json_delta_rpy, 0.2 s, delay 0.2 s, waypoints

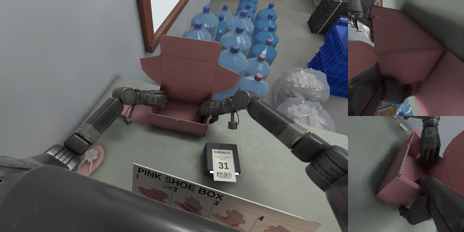R 484 0 24, 4 4 -100, 6 100 4, 12, tips 16 33 122, 21 59 123, 4 62 123, -12 67 121, -29 65 109. L 524 235 34, 68 9 -73, -9 100 5, 0, tips 16 -39 124, 20 -52 125, 4 -51 125, -13 -49 123, -28 -49 109. Base. Head 17 56. Camera 58 21 667, 53 16 -83, 29 -96 0

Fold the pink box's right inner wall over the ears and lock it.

{"right": {"position": {"x": -2.7, "y": -3.7, "z": -2.8}, "rotation": {"roll": 0.9, "pitch": 2.1, "yaw": -0.6}, "grip": 0.00, "thumb": {"thumb_x": 3.0, "thumb_y": 28.4, "thumb_z": -11.9}, "index": {"index_x": -1.2, "index_y": -11.1, "index_z": -3.9}, "middle": {"middle_x": 0.0, "middle_y": -4.6, "middle_z": -0.8}, "ring": {"ring_x": 0.0, "ring_y": -3.2, "ring_z": 0.0}, "little": {"little_x": 1.4, "little_y": 0.5, "little_z": 0.4}}, "left": {"position": {"x": -1.0, "y": 0.3, "z": -2.2}, "rotation": {"roll": -0.1, "pitch": -0.8, "yaw": -0.8}, "thumb": {"thumb_x": 0.9, "thumb_y": -17.3, "thumb_z": -6.5}, "index": {"index_x": -0.3, "index_y": 11.0, "index_z": -4.7}, "middle": {"middle_x": 0.7, "middle_y": 4.3, "middle_z": -2.2}, "ring": {"ring_x": 1.0, "ring_y": 4.6, "ring_z": -2.1}, "little": {"little_x": 0.4, "little_y": 0.3, "little_z": 0.2}}, "base": {"forward": -0.3, "left": -0.3, "turn_left": 0.0}}
